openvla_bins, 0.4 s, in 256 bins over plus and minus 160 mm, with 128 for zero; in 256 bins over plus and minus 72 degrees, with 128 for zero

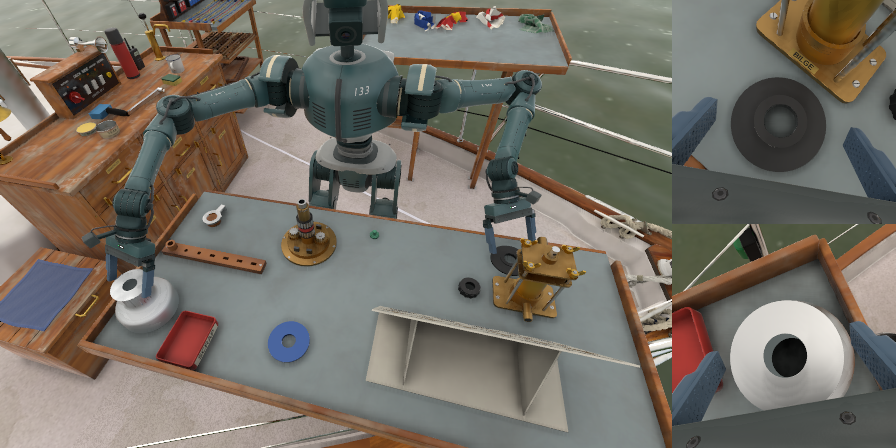R -514 148 856, -21 94 28, -90 -29 31, 108. L 490 55 958, 21 97 15, -96 23 -13, 110. Base. Camera 1724, -5 -66 -75

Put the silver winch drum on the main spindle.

128 130 130 128 128 128 182 128 128 128 128 128 128 255 128 128 128
